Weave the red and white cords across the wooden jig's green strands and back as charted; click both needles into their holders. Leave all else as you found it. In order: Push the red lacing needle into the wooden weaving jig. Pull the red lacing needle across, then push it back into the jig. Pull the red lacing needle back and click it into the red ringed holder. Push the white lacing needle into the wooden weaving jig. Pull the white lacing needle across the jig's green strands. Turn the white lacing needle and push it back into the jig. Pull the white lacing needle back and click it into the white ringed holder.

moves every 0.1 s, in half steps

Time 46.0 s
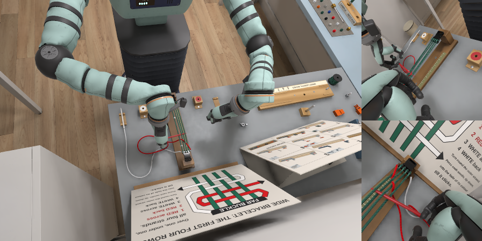C566 R505681314498595530507531405007t514526591i515554592m505537562e432624344 L554668325525597499596475509006t514474590i515447592m505463562e588643389

R535500518i500499500 L492496500502564485500
R537502518 L492496502496564487500
R538502520 L493498504494564487500
R538502520 L492498502492564488500
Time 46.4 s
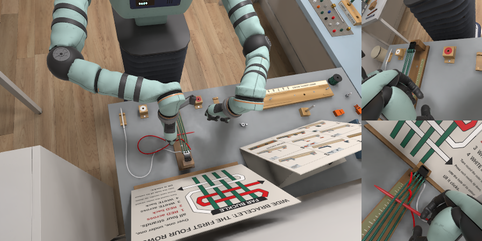C566 R512682317497595531507531405007t514526591i515554592m505537562e439624344 L552668325532593484586464463006t514474590i515447592m505463562e583639385

R531502518 L494498502490564488500
R521500512 L494496502491564490500e500486494
R501498504i500499500 L494496502491564490500e505482496
R485496498 L497498503491562490500e506484498
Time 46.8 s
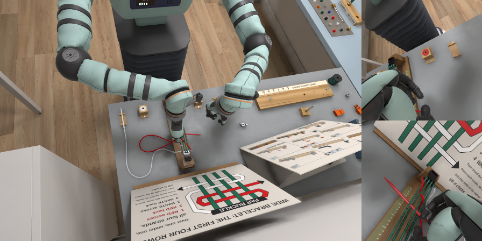C566 R516683320497595531507531405007t514526591i515553592m505537562e442625344 L551668324526589462556455430006t514474590i515447592m505463562e583636384

R480494498 L494496502491558490500
R485494498 L496498501493550492500e504492499
R492496500 L499498503494534494500
L499496503497520497500
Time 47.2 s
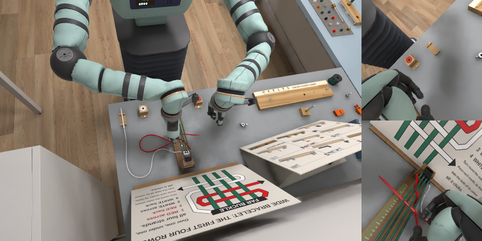C566 R514683319498595531507531405006t514526591i515553592m505537562e440624344 L550668323515585450524448418006t514474590i515447592m505463562e585634384

L499496503499510498500
hold
hold
R479486498 L485508498501502502500
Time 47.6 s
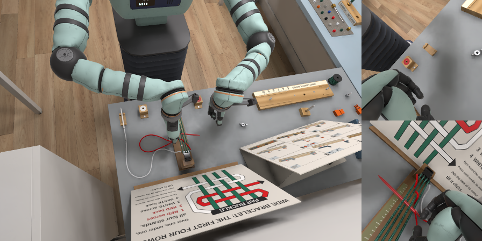C566 R514683319497595531507531405006t514526591i515553592m505537562e440624344 L550668323513585449520447417006t514474590i515447592m505463562e585634384

R458476492500498500500 L471522494501506504500
R449472491495482497500 L453534490501510504500
R450470493490466495500 L440544487504512505500
R454472493487456492500 L438548488504514505500
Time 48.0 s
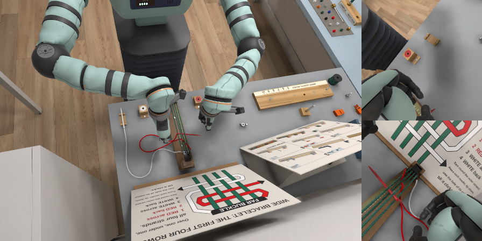C566 R504677317496596526520527406006t514526591i515553592m505537562e427623344 L540676321507586450516450415006t514474590i515447592m505463562e576640381

R458474494487450492500 L444546488502514506500
R461474495485448492500 L461534489
R461476495484448490500 L479520492
R461476497484448490500 L487510493
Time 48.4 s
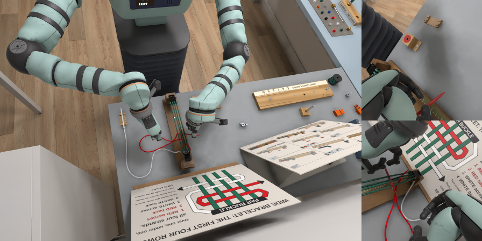C566 R495672315495599513556514418006t514526591i515553592m505537562e411624347 L531684318502587451512451413006t514474590i515447592m505463562e566644380

R461476497485448492500 L492508496
R465478496487454493500 L496504499500500500500
R470482497489460493500 L498502501
R479486500492472494500
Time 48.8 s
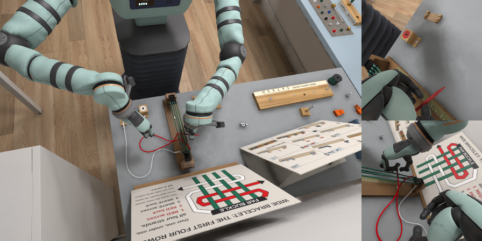C566 R487668313499600502581502442006t514526591i515553592m505537562e400625353 L530686316502587451512451413006t514474590i515447592m505463562e563645380

R490490501495482497500
R496494501
hold
hold
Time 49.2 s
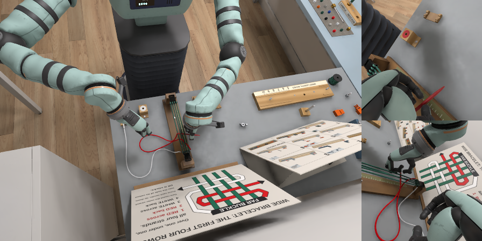C566 R485667313500600500586500448006t514526591i515553592m505537562e398625354 L530686316502587451512451413006t514474590i515447592m505463562e563645380

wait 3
R505498503 L503496503
hold
R503496503 L503496503
hold
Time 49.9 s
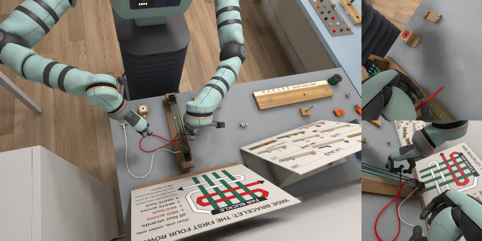C566 R486668313500600500586500448006t514526591i515553592m505537562e398625353 L530686316502587451512451413006t514474590i515447592m505463562e564645380

hold
Lt500498500i500503500
L501496504t500496500i500505500
hold
Li500505500
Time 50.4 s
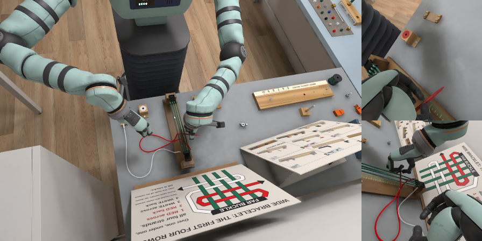C566 R486668313500600500586500448006t514526591i515553592m505537562e398625353 L530686316502587451512451413001t514471590i515451592m505463562e564645380

Lt500498500i500505500
Lt500498501i501505500
Lt500497500i501505499
Lt500496500
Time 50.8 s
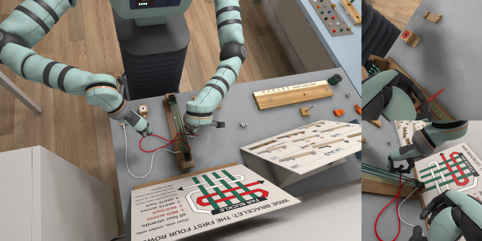C566 R486668313500600500586500448006t514526591i515553592m505537562e398625353 L530686316502587451512451413000t514469591i516456592m505463562e564645380

Lt500500499i500501500
Lt501497498i501504498m500500499
Lt501496497i501505496m500500497
Lt501496498i501505497
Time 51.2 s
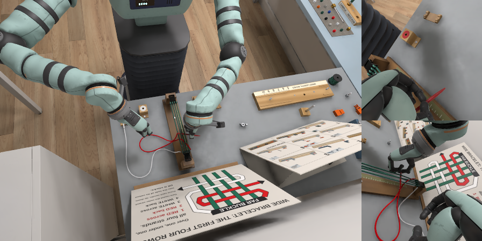C566 R486668313500600500586500448006t514526591i515553592m505537562e398625353 L530686316502587451512451413000t515469590i516456592m505463560e564645380

Lt500495498m500500497
Li500506497m500500498
Lt500494497m500500498
R501498504500498500500 L503496503t501493497i501507496m500500498
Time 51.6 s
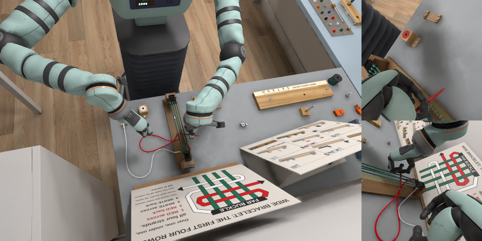C566 R486668313500600500586500448006t514526591i515553592m505537562e398625353 L530686316502587451512451413000t514468590i516456592m505463558e564645380

R495496510499494498500 L511496503499500498500i502508495
R489494518498492494500 L520496504500500494500t501492496i502509494m500500498
R483494526497486490500 L533494504501500489500
R477494532496480487500 L545490505500498485500t501491495i502510493
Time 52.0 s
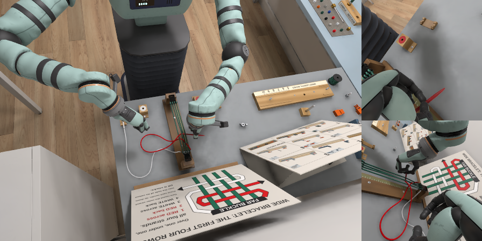C566 R483667317505600498590494456006t514526591i515553592m505537562e394626356 L535685316507587451509451413000t514468590i516456592m505463556e565644380

R476494537496480487500 L556478512496492480500
R476494537496480487500 L565460520492484475500t502489494i502511492m500499498
R475492535496478487500 L571448526490480474500
R475492535498478486500 L573442527490476474500e561440506
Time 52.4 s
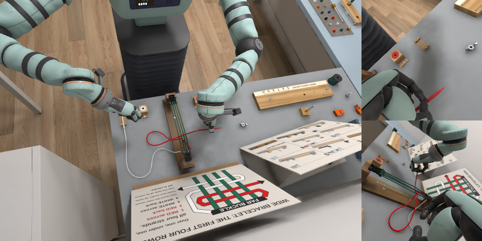C566 R477666324516599497594483472006t514526591i515553592m505537562e384626364 L550677320529581448510444418000t514468590i516457592m505462554e576639381

R476494537498480486500 L578440528492476473500
R476496537496480487500 L579440526493480477500
R475496535496478487500 L581444523496488487500e554440519
R475494535496478489500 L584444522
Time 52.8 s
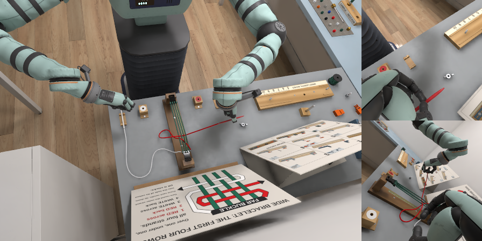C566 R472665331527596497595473487006t514526591i515553592m505537562e377627372 L568664325546573449511438422000t514468590i516457592m505462554e590625385

R478494532498482488500 L588444521
R484496528499484490500 L588444521
R489496520498488494500 L586446519e542458535
R492496513499492496500 L586446519
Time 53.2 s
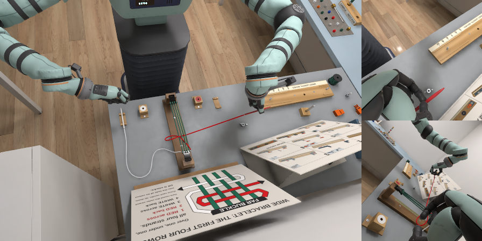C566 R468665336534594499594466498006t514526591i515553592m505537562e373628377 L587653329545573449511439422000t514468590i516457592m505462554e601615393

L586446519t503489494i502512491m500500499
L583448518
L577452518
L566458517e518474526
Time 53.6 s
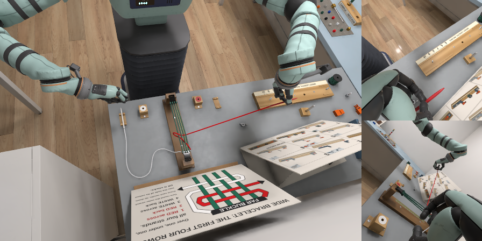C566 R468665337534594499594466498006t514526591i515553592m505537562e372629378 L604643333545573449512439422000t514468590i516457592m505462553e608609401

L553466515e512474519
L542472512
L530478509
L517486507
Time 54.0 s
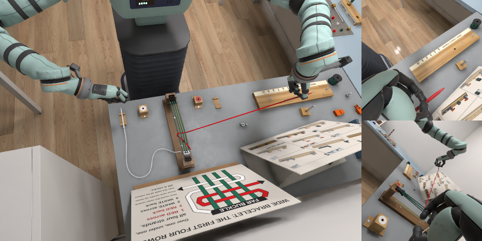C566 R468665337534594499594466498006t514526591i515553592m505537562e372629378 L612638335545573449512439422000t514468590i516457592m505462553e611605406

L495500510497496511500
L473512513491490524500
L453526519487484538500
L441534525484480551500
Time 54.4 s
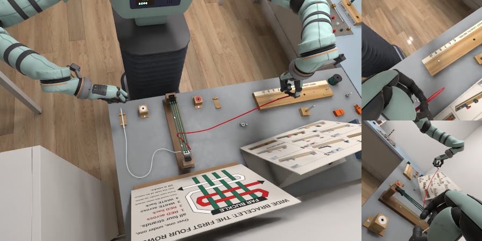C566 R468665337534594499594466498006t514526591i515553592m505537562e372629378 L604642338534578447532438428000t515468590i516457592m505462553e614607409

L433538527482478556500e525552538
L432538525482476556500
L432540525482478558500
L433540527480478558500
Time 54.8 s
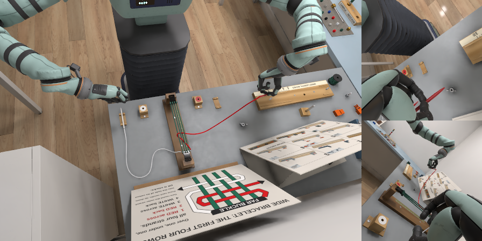C566 R468665337534594499594466498006t514526591i515553592m505537562e373629378 L589651342510579440567450445000t515468590i516457592m505462553e619617419

L433540527480478558500
L431540528480478557500
L431542526482478556500
L431542526482478558500
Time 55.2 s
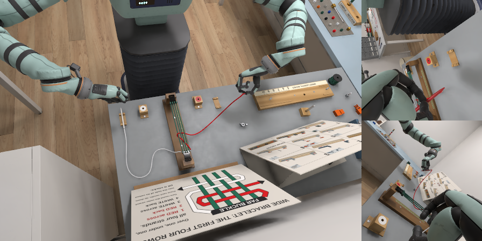C566 R468665337534594499594466498006t514526591i515553592m505537562e373629378 L574660347490570429590476464000t515468590i516457592m505462553e622631434

L429542526480478558500
L425544529477478553500
L420546531468480537500
L416546532455482518500
